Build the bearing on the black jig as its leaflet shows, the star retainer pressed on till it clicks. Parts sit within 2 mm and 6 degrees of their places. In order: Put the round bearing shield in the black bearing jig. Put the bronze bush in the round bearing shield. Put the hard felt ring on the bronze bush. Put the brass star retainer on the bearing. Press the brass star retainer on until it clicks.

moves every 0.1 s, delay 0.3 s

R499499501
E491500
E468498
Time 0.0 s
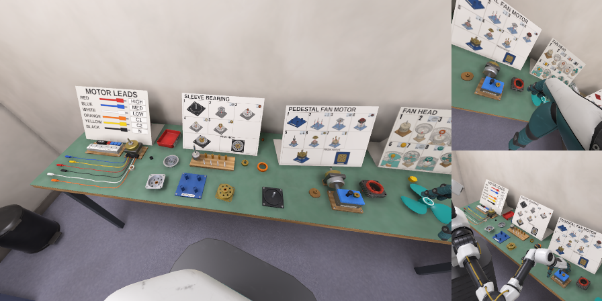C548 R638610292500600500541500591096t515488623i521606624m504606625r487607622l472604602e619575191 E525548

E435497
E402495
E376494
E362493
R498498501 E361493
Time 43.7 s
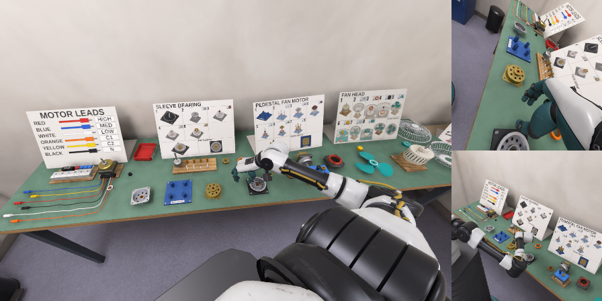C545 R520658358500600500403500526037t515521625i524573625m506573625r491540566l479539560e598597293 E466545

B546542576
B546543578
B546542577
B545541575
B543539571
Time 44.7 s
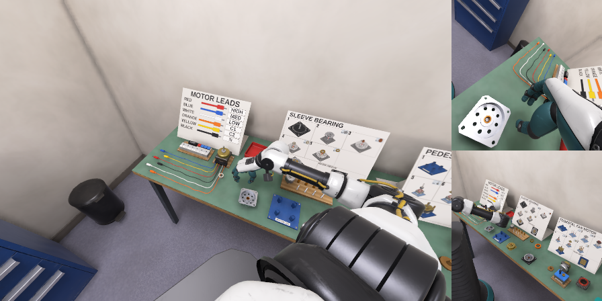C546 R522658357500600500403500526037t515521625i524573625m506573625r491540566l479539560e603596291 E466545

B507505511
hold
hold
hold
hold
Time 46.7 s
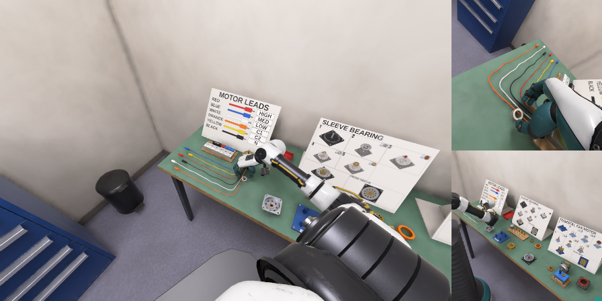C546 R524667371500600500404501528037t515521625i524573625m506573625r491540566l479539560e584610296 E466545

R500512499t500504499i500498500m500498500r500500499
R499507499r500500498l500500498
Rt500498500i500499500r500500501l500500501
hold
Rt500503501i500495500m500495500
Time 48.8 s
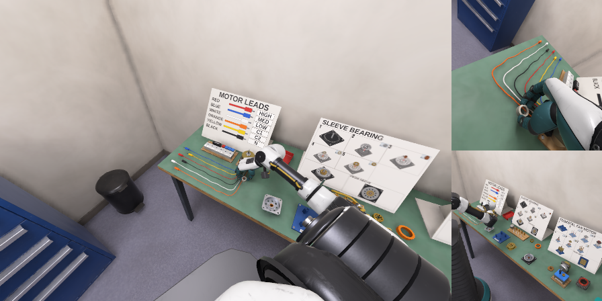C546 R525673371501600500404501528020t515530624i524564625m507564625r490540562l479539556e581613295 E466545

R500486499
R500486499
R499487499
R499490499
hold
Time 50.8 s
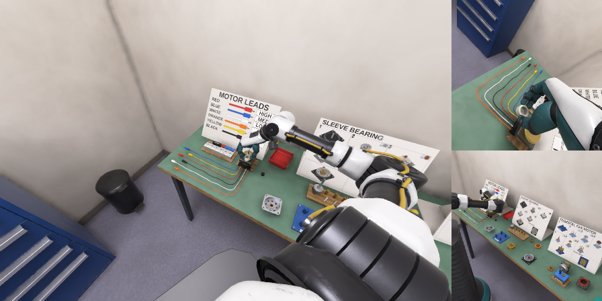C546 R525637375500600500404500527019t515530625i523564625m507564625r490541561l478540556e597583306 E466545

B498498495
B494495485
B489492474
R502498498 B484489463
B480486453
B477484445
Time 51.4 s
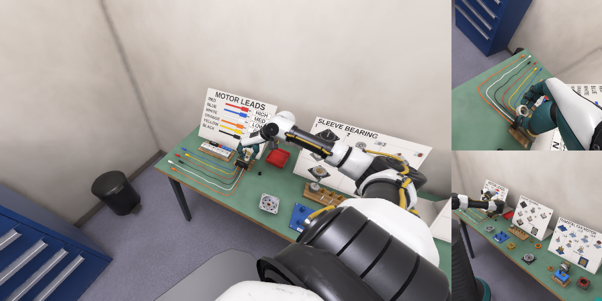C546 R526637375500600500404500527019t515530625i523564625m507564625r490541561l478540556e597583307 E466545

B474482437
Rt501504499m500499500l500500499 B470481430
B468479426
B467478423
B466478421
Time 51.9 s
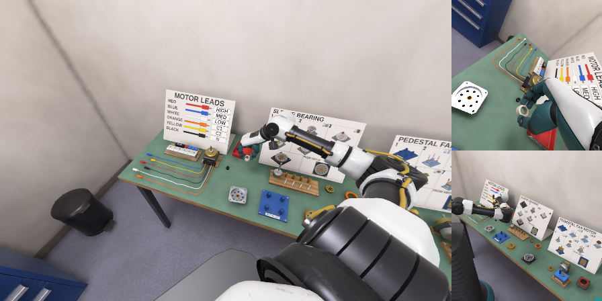C546 R526637375500600500404500527019t515530625i523564625m507564625r490541561l478540556e593583309 E466545

B465478419
B467478422
B468479425
B470480429
R498498499500500499500 B472481434
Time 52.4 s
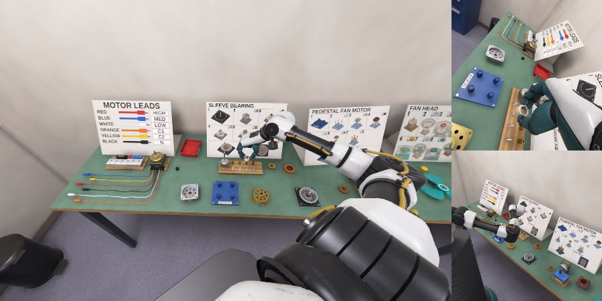C546 R525637375500600500404500527019t515530624i523564625m507564625r490541561l478540555e592583309 E466545

B476484442
R498499500 B479486451
B483488460
B488491470
B492494480
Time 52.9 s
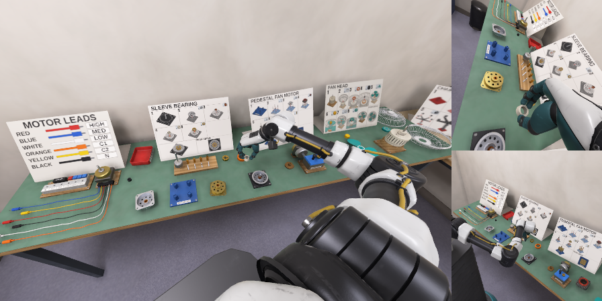C546 R525637375500600500404500527019t515530624i523564625m507564625r490541561l478540555e593583309 E466545

hold
hold
hold
hold
hold
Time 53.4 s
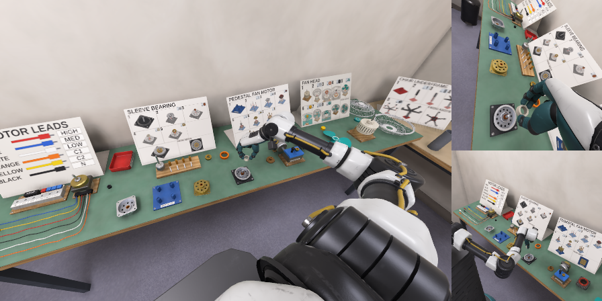C545 R525637375500600500404500527019t515530624i523564625m507564625r490541561l478540555e595584307 E466545

hold
hold
hold
hold
R498505500
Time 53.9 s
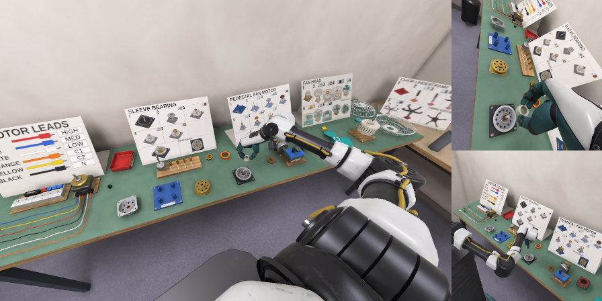C546 R525637375500600500404500527019t515530624i523564625m507564625r490541561l478540555e596584306 E466545

R498513501
R497525503
R497534504500499500500t499503499i500499500m499498499
R496538504
R496537504
R496528503
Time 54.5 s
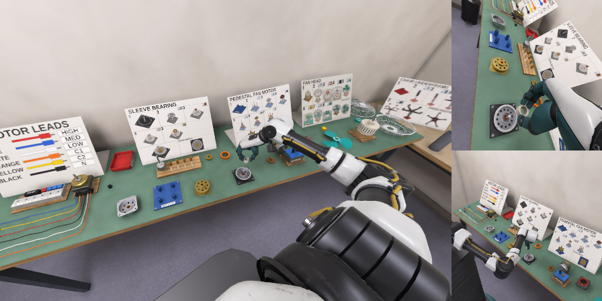C546 R525643376500600500404500527019t515530624i523564625m507564625r490541561l478540555e593592305 E466545

R497519501
R499508500501499500500
hold
hold
hold
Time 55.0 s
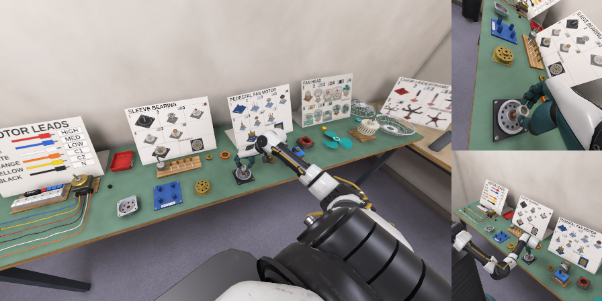C546 R524659377500600500404500526019t514530624i524564625m506564625r490541561l478540555e582607302 E466545

R499504499
R500510499499500500500
R500514499
R500514499t501504499i500498499
R499512499
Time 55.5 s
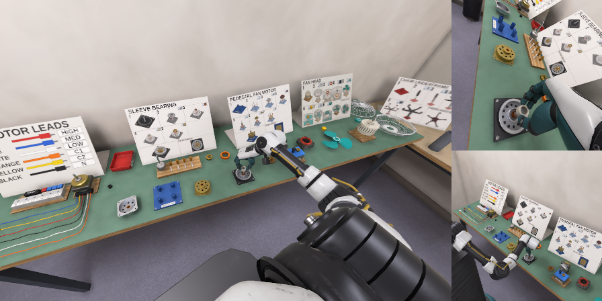C546 R524661378500600500403500526019t514530624i524564625m506564625r490541561l478540555e581608302 E466545

R499509499
R499506499
R499506499
hold
hold
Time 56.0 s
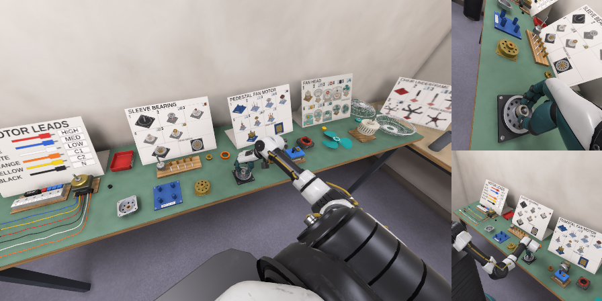C546 R524667377500600499403500525019t515530624i524564625m506564625r490541561l478540555e578612301 E466545

R500499499
hold
hold
Rt500502500i500499500
Rt500499500i500499500m500499500
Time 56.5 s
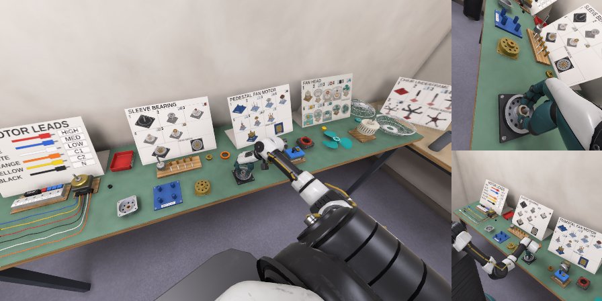C546 R524669377500600499403500525019t515530624i524564625m506564625r490541561l478540555e577613300 E466545

Rt500498500i500502500m500502500
Rt500496500i500504500m500504500
Ri500504500
Ri500502500
Rt500499500i500501500m500502500r500500502l500500502
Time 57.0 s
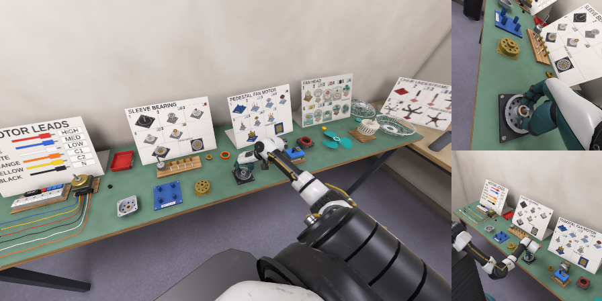C546 R524669377500600499403500525021t515528624i524564625m506564625r490541561l478540555e577613300 E466545

Rt500499500
Ri500501500r500500502
Rm501501501r500500502l500500502
Rr500500502
Rr500500502
Rl501500501
R499497499t501494500i500506500m500506500r500499501
R499490499t501491500i500509500m500509500r500499501l501499501
R498482500500501500500
R492474504500503500500
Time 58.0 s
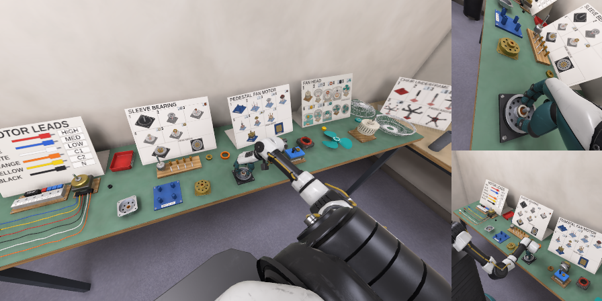C546 R524669377500600499403500525029t514525624i524569625m507569625r490541565l478540558e577613300 E466545

R484471510500505500500
R471479519500509500500
R460491525500513500500
R454499528500515500500
R453500530500515499500
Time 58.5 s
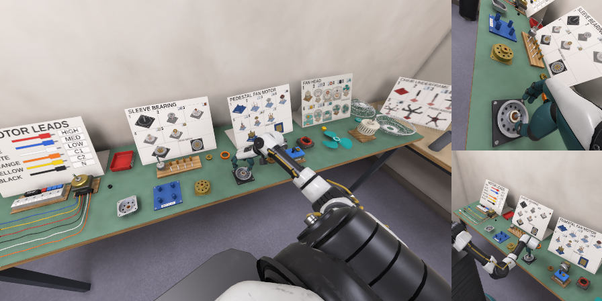C546 R521661379500600499404500529047t515516624i524578625m507578626r490540566l479539559e577611302 E466545

R452500530501515499500
R452500529501515499500
R453500529501515499500
R454501529501515499500
R459507525501514500500
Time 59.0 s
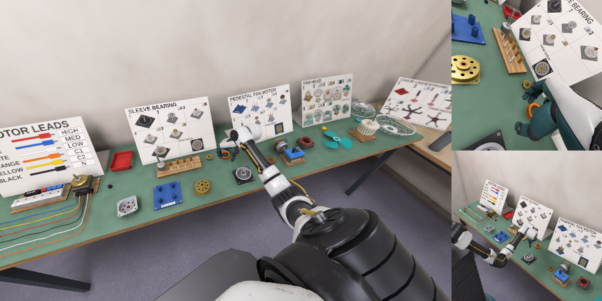C546 R500659393500600499414500551047t515516624i524578625m507578626r490540566l479539559e548619309 E466545

R466514520502511500500
R480518511502507499500
R492516504
R499511500
R500503499
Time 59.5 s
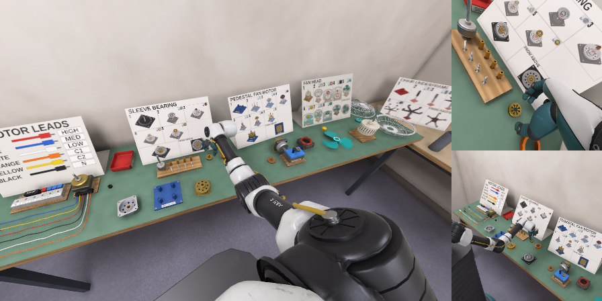C546 R479662407499600499428500570047t515516624i524578625m507578626r490540566l479539559e521612315 E466545

hold
R500498498500500500500
hold
R501502498t500504500i500499501m500498500
R502508498t500506499i500498500m500497499r500501498l500500498
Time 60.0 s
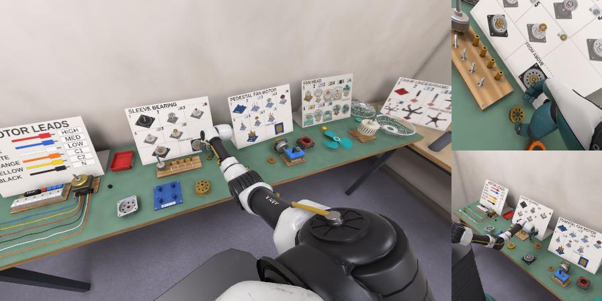C546 R477667408500600500430500572047t515516624i524578625m507578626r490540566l479539559e518611316 E466545

R502514497t500503500i500499500m500498500r500501500l500500501
R501514498t500498500i500499500r500500501l500500501
R500511498
hold
hold
hold
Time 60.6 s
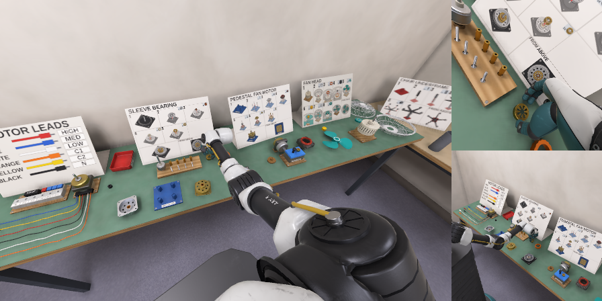C546 R478672408500600500430501571041t515520624i524576625m507576625r490541566l479539560e517610316 E466545

Rt500510500i500489500m500490500
Rt500504500i500497500m500498500r500500499l500500499
Ri500496500m500496500r499500500l501500500
Rt500501500i499498499m500498499
Rt500504499i499495499m500496499r500500498l500500499
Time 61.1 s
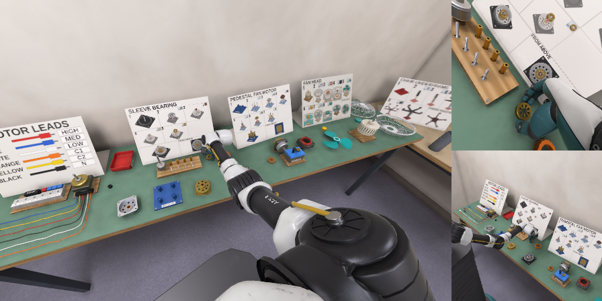C546 R478674408500600500430500572034t515522624i524570626m507571626r490540566l479539560e517610316 E466545

Rr500500497l500500497
Ri500498500
Rr500500497l500500498
Rr500501498l500501498
Rt500503500r500501498
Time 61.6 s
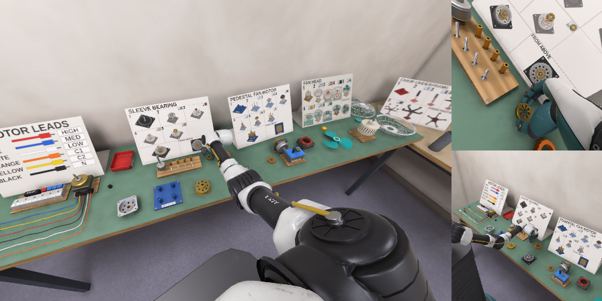C546 R478674408500600500430500572032t515522624i523568625m507570625r490540564l479539558e517610316 E466545

hold
hold
hold
hold
R500497498
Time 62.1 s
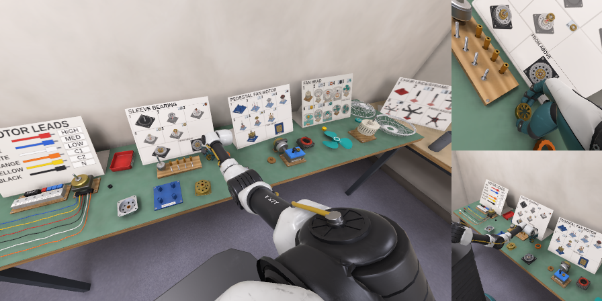C546 R478674408500600500430500572032t515522624i524569625m507570625r490541561l478540555e517610316 E466545

hold
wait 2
R500491498
R500481498
R501468498t501505500i500497500
R505461495500498500500
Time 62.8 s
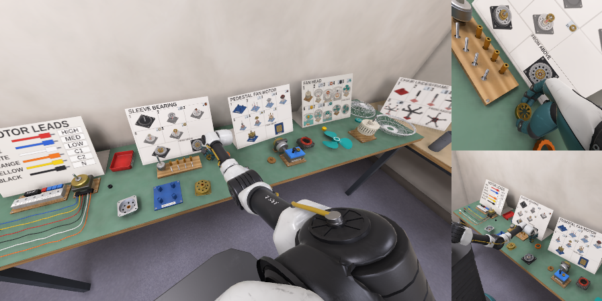C546 R478674408500600500430500572032t515522624i524569625m507570625r490541561l478540555e517610316 E466545

R518467486500492500500
R532480477500486500500
R542492471499483500500
R544497469499482501500
R545500469499481501500
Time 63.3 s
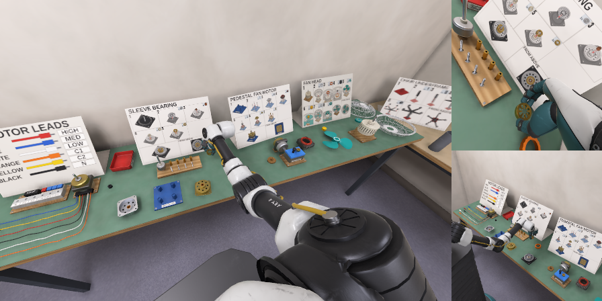C546 R481661406500600500427500569031t515523625i524568626m507570625r490541561l478540555e523614314 E466545

R545501469499481500500
R544501469499481500500
R544501469500481500500
R542501471500482500500
R538501473499484500500
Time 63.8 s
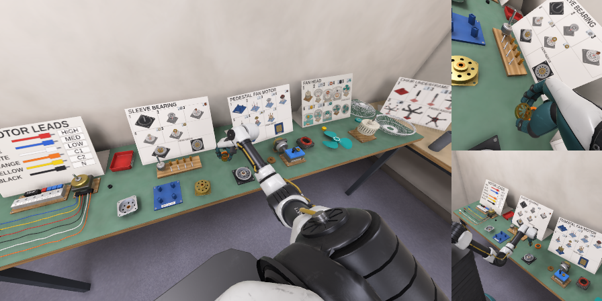C546 R500659393500600500411500547031t515523625i524568626m507570625r490541561l478540555e550619308 E466545

R529500480499488501500
R520500486499492501500
R509499493
R503499497
hold
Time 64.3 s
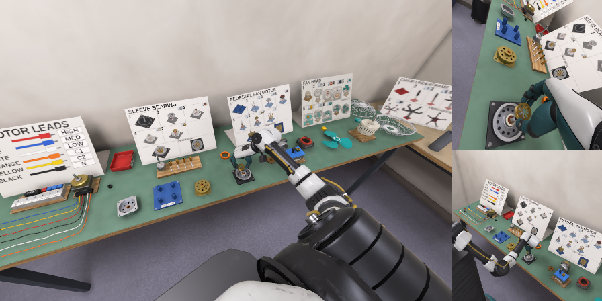C546 R520660379501600500402501519031t515523625i524568626m507570625r490541561l478540555e576611304 E466545

hold
hold
hold
hold
R499499500
hold
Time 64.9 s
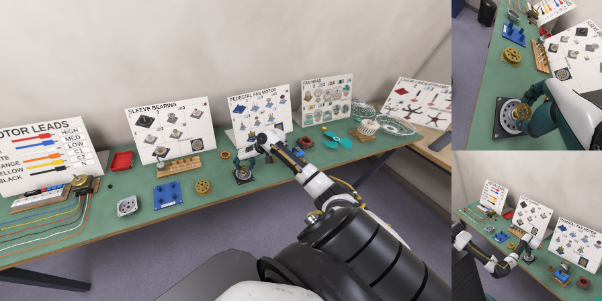C546 R524661377500600500401500514031t515523625i524568626m507570625r490541561l478540555e579608303 E466545

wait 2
R499499499499499499500
R499499499498499499500
R499500500497500499500
R499501500497500498500
R499505500
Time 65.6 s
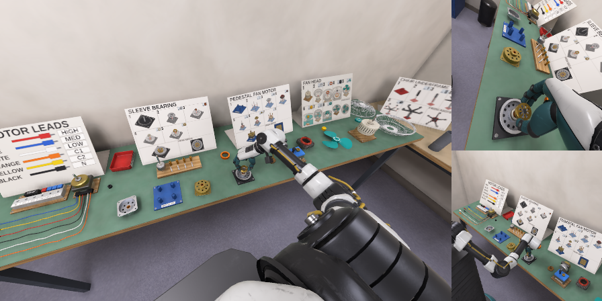C546 R524661377500600499401500513031t515523625i524568626m507570625r490541561l478540555e578609304 E466545

R499509500499500499500
R500513499
R499513499
R499511499
R499508499
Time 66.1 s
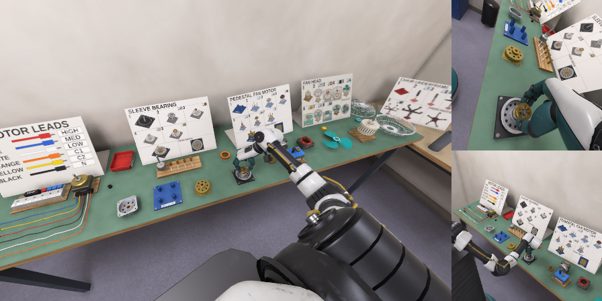C546 R524663377502600496401503513031t515523625i524568626m507570625r490541561l478540555e574611305 E466545

R500504499
hold
hold
R499498499
hold
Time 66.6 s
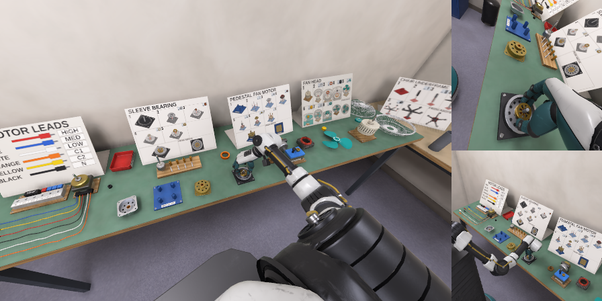C546 R524669377502600495401503513031t515523625i524568626m507570625r490541561l478540555e572613304 E466545

hold
hold
R499498499
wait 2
Rt500502499i500499499m500499500
Rt500501500i500500501m500499500
Rt500498500i500502500m500502500
Rt500496500i500504500m500505500
Rt500495500i500505500m500505500
Rt500498500i500506500m500502500r500500501l500500501
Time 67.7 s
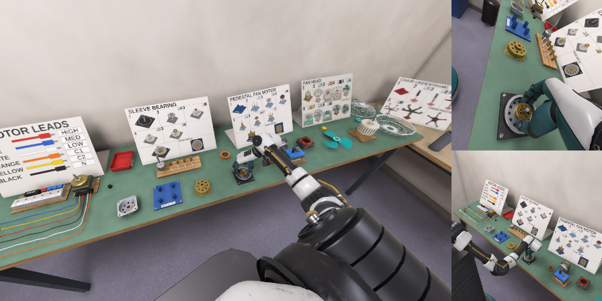C546 R524669377502600495401503513032t515522625i524568626m507570625r490541561l478540555e571613304 E466545

Rt500499500m500501500
Rr500500501
R499496499
R499493499
R499490499
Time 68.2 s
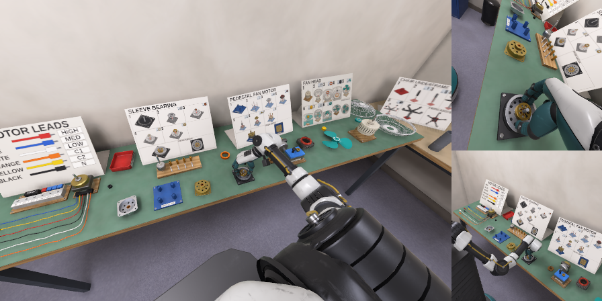C546 R524669377502600495401503513040t515519625i524574626m507574625r490541562l478540556e571613304 E466545

R500489499i500499500r500500502l500500501
R500491499t500501500l500500502
Rr500500502
Rr500500502
Rl501500501
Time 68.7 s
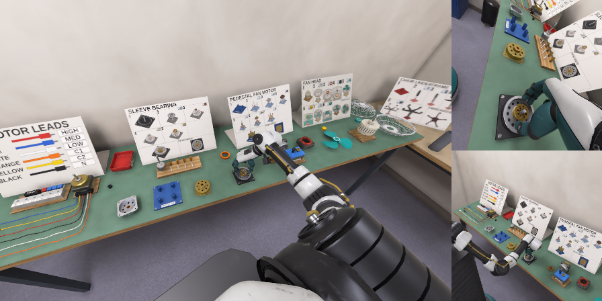C546 R523666377503600495401503513042t515518625i524576626m507574625r490541563l478540556e573612304 E466545

hold
Rt500507500i500492500m500494500l501499501
Rt500513500i500486500m500488500
Rt500509500i500493499m500491500
Rt501512497i499492498m499494498r500500499
Rt500503500i500497500m500497500r500500501
Rt501510497i499493499m499495498r500500499l500500499
